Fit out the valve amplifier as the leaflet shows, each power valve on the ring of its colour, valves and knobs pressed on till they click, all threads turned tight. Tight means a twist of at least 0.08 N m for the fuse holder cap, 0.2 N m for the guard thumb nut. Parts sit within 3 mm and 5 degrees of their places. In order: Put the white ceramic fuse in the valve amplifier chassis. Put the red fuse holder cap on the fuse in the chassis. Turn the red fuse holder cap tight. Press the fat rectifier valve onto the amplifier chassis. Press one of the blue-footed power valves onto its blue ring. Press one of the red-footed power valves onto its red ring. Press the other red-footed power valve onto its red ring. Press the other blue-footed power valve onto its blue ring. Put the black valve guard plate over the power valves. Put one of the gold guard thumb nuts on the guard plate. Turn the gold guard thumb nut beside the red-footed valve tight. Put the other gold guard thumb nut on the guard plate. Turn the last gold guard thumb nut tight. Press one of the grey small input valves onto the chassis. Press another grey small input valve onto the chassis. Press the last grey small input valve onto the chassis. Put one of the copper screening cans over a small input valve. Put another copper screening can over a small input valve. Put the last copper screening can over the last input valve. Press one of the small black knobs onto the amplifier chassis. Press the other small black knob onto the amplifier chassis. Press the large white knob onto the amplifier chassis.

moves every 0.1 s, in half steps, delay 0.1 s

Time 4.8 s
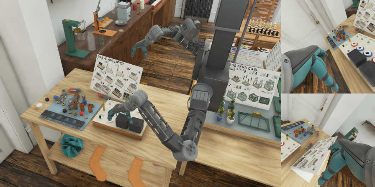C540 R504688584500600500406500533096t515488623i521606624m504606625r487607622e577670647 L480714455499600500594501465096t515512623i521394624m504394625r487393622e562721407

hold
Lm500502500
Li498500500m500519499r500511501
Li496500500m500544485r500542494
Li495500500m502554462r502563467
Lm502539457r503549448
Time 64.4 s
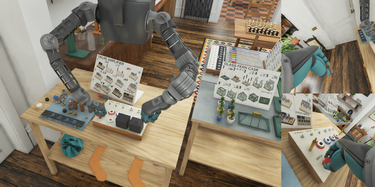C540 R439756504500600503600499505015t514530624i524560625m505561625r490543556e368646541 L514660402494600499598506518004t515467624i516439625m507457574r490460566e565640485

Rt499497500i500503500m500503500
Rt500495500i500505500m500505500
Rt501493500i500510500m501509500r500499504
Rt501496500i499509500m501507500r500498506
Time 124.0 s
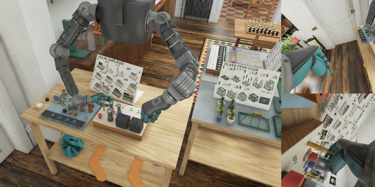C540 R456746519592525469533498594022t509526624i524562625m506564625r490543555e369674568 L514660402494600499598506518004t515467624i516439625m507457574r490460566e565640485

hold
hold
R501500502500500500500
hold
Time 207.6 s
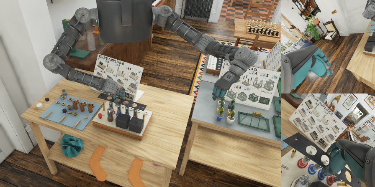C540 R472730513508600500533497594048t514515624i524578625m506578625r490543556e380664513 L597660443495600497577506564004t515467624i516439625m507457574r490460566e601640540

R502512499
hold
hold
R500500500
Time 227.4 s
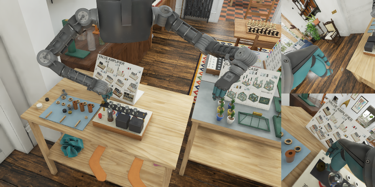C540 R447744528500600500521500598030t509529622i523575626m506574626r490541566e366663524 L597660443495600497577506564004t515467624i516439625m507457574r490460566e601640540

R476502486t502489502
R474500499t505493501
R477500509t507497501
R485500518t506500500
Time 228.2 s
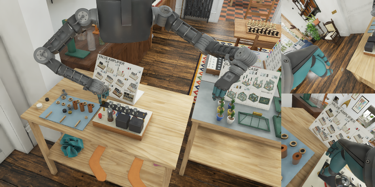C540 R441744530500600499521501598049t518510625i523575626m506574626r490541566e362660527 L597660443495600496577506564004t515467624i516439625m507457574r490460566e601640540

R524500514t497513499
R530500503t494512499
R534500494t491510499
R532500483
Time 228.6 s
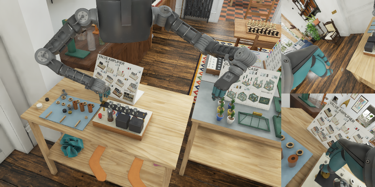C540 R444744532499600500521500598036t526523624i523575626m506574626r490541566e363661526 L596660443495600497577506564004t515467624i516439625m507457574r490460566e601640540

R520502472t486498500
R504502467t488492501
R492502470t492488502
R482502478t497486502
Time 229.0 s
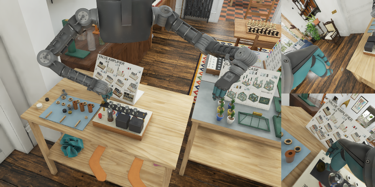C540 R447744528500600500521500598029t510531622i523575626m506574626r490541566e366663524 L597660443495600497577506564004t515467624i516439625m507457574r490460566e601640540

R476502486t501487502
R475500496t505490502
R475500505t508493501
R483502515t508498501
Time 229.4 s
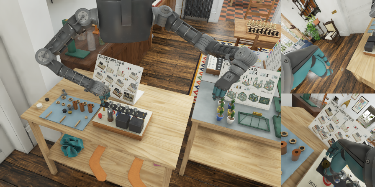C540 R443744526500600500520500598045t509514625i523575626m506574626r490541566e365661525 L597660443495600496577506564004t515467624i516439625m507457574r490460566e601640540

R490502522t506502500
R501500525t504505500
R509500523t502507500
R518500519t501510499
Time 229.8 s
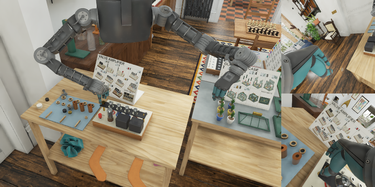C540 R441745530500600500521501598050t518509625i523575626m506574626r490541566e362660527 L597660443495600496577506564004t515467624i516439625m507457574r490460566e601640540

R524500514t498512499
R531500505t494514499
R532500495t491512499
R530500484t487509499
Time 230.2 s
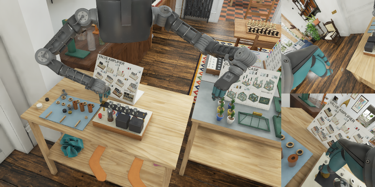C540 R444745532499600500521500598040t528519624i523575626m506574626r490541566e364662527 L596660443495600496577506564004t515467624i516439625m507457574r490460566e601640540

R524500474t484503499
R512500472t485494500
Rt490489501
Rt495487502
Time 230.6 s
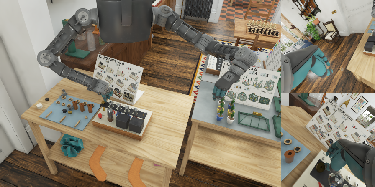C540 R448744529500600500521500598029t511531622i523575626m506574626r490541566e367663525 L597660443495600496577506564004t515467624i516439625m507457574r490460566e601640540

Rt499488502
R501500497t502492502
Rt506498501
R501500497t507501501
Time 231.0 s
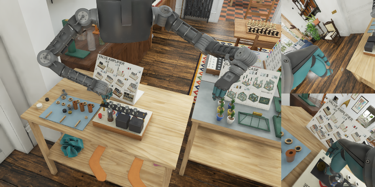C540 R448745529500600500520500598043t508517624i523575626m506574626r490541566e367663525 L597660443495600496577506564004t515467624i516439625m507457574r490460566e601640540

R497500495t507503500
R493500492t506502500
R489500490t506501500
R488500491t507500500
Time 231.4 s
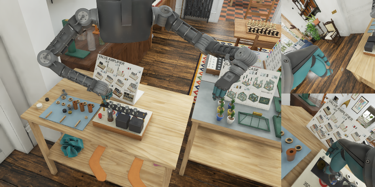C540 R448745527500600500520500598040t512520624i523575626m506574626r490541566e367663524 L597660443495600496577506564004t515467624i516439625m507457574r490460566e601640540

R485500495t507500500
R483500499t507500500
R484502500t507501500e490488499
R483502503t507503500
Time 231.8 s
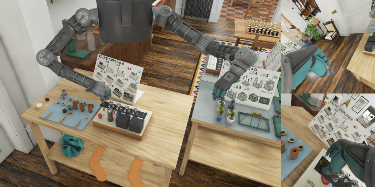C540 R445744526500600500520500598042t514517624i523575626m506574626r490541566e366662525 L597660443495600496577506564004t515467624i516439625m507457574r490460566e601640540

R485500506
R487500510t504505500
R490500511t500505500
R492502510t499506500
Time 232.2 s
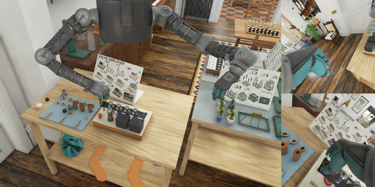C540 R442745526500600500521500598042t520517625i523575626m506574626r490541566e364660525 L597660443495600496577506564004t515467624i516439625m507457574r490460566e601640540

R494502513t498506500
R497500515t497506499
R499500517
R500500516t496507499
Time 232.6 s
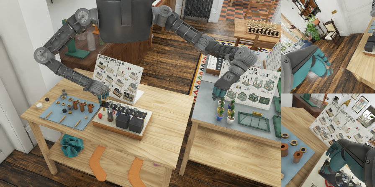C540 R441745528500600500521501598042t519517625i523575626m506574626r490541566e363660526 L597660443495600496577506564004t515467624i516439625m507457574r490460566e601640540

R505500516t496507499
R510500513t495507499
R512500512
R515500510t493506499
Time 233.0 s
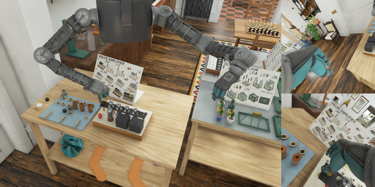C540 R441745531499600500521500598040t519520625i523575626m506574626r490541566e362660527 L597660443495600496577506564004t515467624i516439625m507457574r490460566e601640540

R518500508
R521500504t491503499
R521500499t490499499
R519500496t490495500
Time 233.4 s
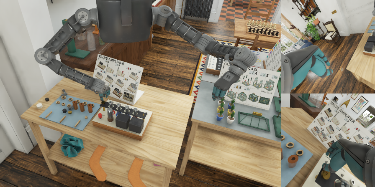C540 R443745533499600500521500598031t518528623i523575626m506574626r490541566e363661527 L597660443495600497577506564004t515467624i516439625m507457574r490460566e601640540

R515500491t492492500
R513500487t494490501
R512500486t497488501
R510502485t499488501
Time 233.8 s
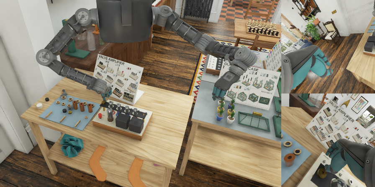C540 R446745533500600500521500598033t510527623i523575626m506574626r490541566e365662526 L597660443495600497577506564004t515467624i516439625m507457574r490460566e601640540

R507502484t501488501
R501502483t503488502
R499500482t505490502
R497500483t506492501
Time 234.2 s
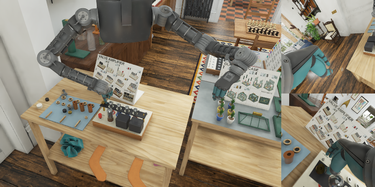C540 R448745530500600500520500598042t509517624i523575626m506574626r490541566e367663525 L597660443495600497577506564004t515467624i516439625m507457574r490460566e601640540

R495500484t507496501
R493500488t507498500
R492500491t506502500
R490502492t504504500
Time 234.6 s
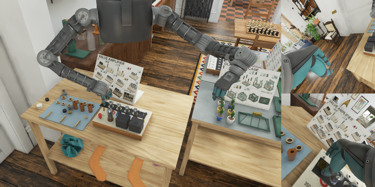C540 R447745527500600500520500598048t515511625i523575626m506574626r490541566e367663524 L597660443495600496577506564004t515467624i516439625m507457574r490460566e601640540

R489502493t503505500
R486500496t503506500
R487500498t502506500
R489500502t501507499
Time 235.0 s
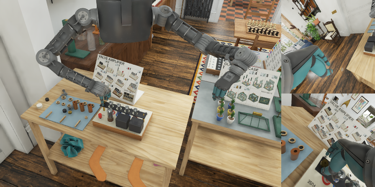C540 R445745526500600500520500598045t517515625i523575626m506574626r490541566e366662524 L597660443495600496577506564004t515467624i516439625m507457574r490460566e601640540

R491500505t501507499
R491500508
R489500509t501507499
R488500512t501508499
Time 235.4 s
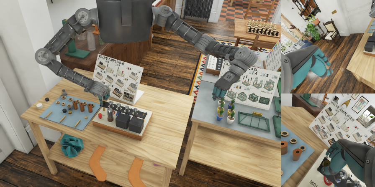C540 R443745526500600500521500598043t516516625i523575626m506574626r490541566e364661525 L597660443495600496577506564004t515467624i516439625m507457574r490460566e601640540

R492500514
R496500516t501508499
R500500516t500509499
R503500517t499509499
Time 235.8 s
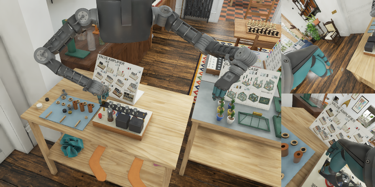C540 R441745528500600500521500598042t517517624i523575626m506574626r490541566e363660526 L597660443495600496577506564004t515467624i516439625m507457574r490460566e601640540

R506500518t498509499
R509500515t496508499
R512500512
R515500510t494504499
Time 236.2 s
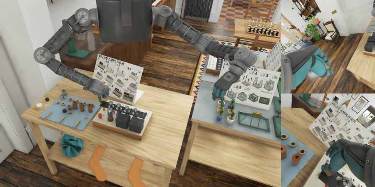C540 R441745531499600500521500598037t519523624i523575626m506574626r490541566e362660527 L597660443495600496577506564004t515467624i516439625m507457574r490460566e601640540

R516500507t493502500
R518500503t492500500
R519500500t491497500
R520500498t491494500
